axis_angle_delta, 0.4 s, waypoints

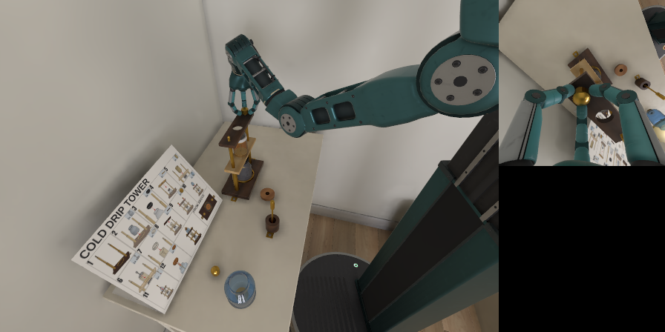R 442 -445 1016, 0 1 -100, -12 99 1, 29, tips 0 -23 153, 19 11 152, -20 12 152. Base. Camera 351 324 1474, 9 -71 -70, -100 -6 -7

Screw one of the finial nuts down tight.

position: -0.1 0.0 0.1; rotation: -0.03 -0.03 1.00 12.9; gripper: 2.2; thumb: 0.0 0.3 0.0; index: -0.4 -0.2 0.0; middle: 0.5 -0.3 0.0
base: 0.0 0.0 0.0
